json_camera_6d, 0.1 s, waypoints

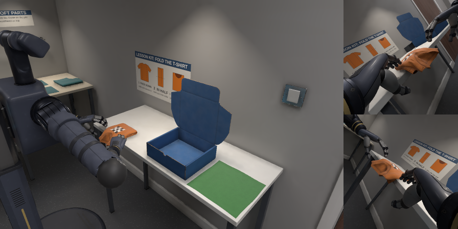R -295 184 1255, -1 43 90, 0 -90 43, 71, tips 15 4 124, 21 89 125, 4 90 125, -13 90 122, -27 92 108. L -443 93 1424, 68 65 34, -74 62 27, 78, tips 14 -1 124, 21 -94 125, 4 -93 125, -12 -94 122, -28 -94 108. Base. Camera 1549, 1 -90 -44
{"right": {"position": [-0.295, 0.184, 1.255], "rotation": [-1.000, -0.006, -0.013, 0.000, -0.902, 0.432], "gripper": 0.071, "thumb": [0.015, 0.004, 0.124], "index": [0.021, 0.089, 0.125], "middle": [0.004, 0.090, 0.125], "ring": [-0.013, 0.090, 0.122], "little": [-0.027, 0.092, 0.108]}, "left": {"position": [-0.443, 0.093, 1.424], "rotation": [0.037, 0.437, -0.899, -0.736, 0.620, 0.272], "gripper": 0.078, "thumb": [0.014, -0.001, 0.124], "index": [0.021, -0.094, 0.125], "middle": [0.004, -0.093, 0.125], "ring": [-0.012, -0.094, 0.122], "little": [-0.028, -0.094, 0.108]}, "base": [0.000, 0.000, 0.000]}

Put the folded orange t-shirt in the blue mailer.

{"right": {"position": [-0.295, 0.183, 1.255], "rotation": [-1.000, -0.008, -0.013, 0.001, -0.898, 0.440], "gripper": 0.071, "thumb": [0.015, 0.004, 0.124], "index": [0.021, 0.089, 0.125], "middle": [0.004, 0.090, 0.125], "ring": [-0.013, 0.091, 0.122], "little": [-0.028, 0.092, 0.109]}, "left": {"position": [-0.441, 0.093, 1.424], "rotation": [0.028, 0.437, -0.899, -0.736, 0.618, 0.278], "gripper": 0.079, "thumb": [0.015, 0.000, 0.124], "index": [0.021, -0.094, 0.125], "middle": [0.004, -0.094, 0.125], "ring": [-0.012, -0.095, 0.121], "little": [-0.028, -0.096, 0.107]}, "base": [-0.001, 0.000, 0.000]}
